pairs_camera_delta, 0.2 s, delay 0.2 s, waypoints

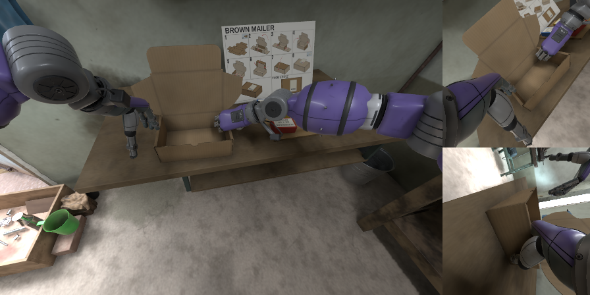R 22 -73 605, -13 4 99, -98 14 -13, 3, tips 16 41 123, 21 60 125, 4 59 125, -13 60 120. L -192 -24 417, -1 74 67, -14 66 -74, 96, tips 15 9 124, 21 -102 126, 4 -103 125, -12 -103 122. Base. Camera 1247, 0 -67 -74

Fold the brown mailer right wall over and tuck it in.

R: position x=+0 y=+4 z=+2 rotation rx=+0.0 ry=+0.2 rz=-0.6 grip=-3 thumb thumb_x=+4 thumb_y=+28 thumb_z=-15 index index_x=-1 index_y=-18 index_z=-7 middle middle_x=+1 middle_y=-10 middle_z=-4 ring ring_x=+0 ring_y=+0 ring_z=+0 | L: position x=-1 y=+1 z=+0 thumb thumb_x=+0 thumb_y=+0 thumb_z=+1 index index_x=+0 index_y=-2 index_z=-1 middle middle_x=+0 middle_y=+0 middle_z=+0 ring ring_x=+0 ring_y=-1 ring_z=+0 | base forward=+23 left=-16 turn_left=+0.0
